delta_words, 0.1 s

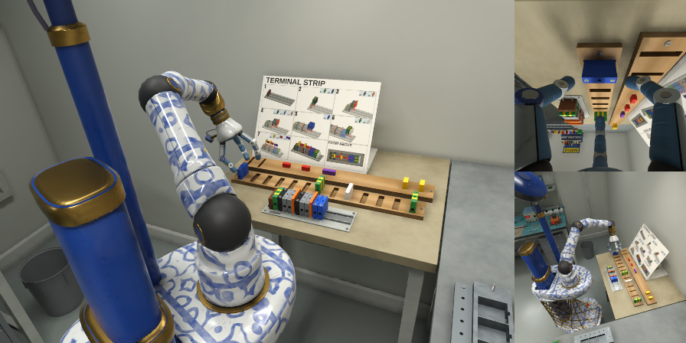R -93 600 1081, 41 89 -21, 79 -23 57, 84, tips 0 -50 146, 43 24 147, -43 25 146. Base. Camera 675, -5 51 86, 100 9 0

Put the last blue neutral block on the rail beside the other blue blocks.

R left 1 down 11 tipaway 0 close 13t500509500i493496500m507496500 B500500500
